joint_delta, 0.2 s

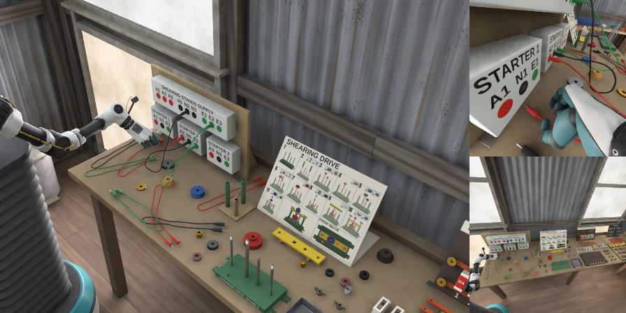R joints 34 -5 53 -48 -72 119, 619 -303 23, 48 -7 -87, -14 -99 0, 11, tips 17 28 106, 17 66 108, 6 43 74, -10 40 66, -21 39 59. Torso joints 397. Base. Camera -724 -1572 1271, 68 43 -59, 53 -85 0

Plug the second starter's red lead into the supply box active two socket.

R537504423494518541501t500500500i500500500m500501499r500500500l500499499 B500500500
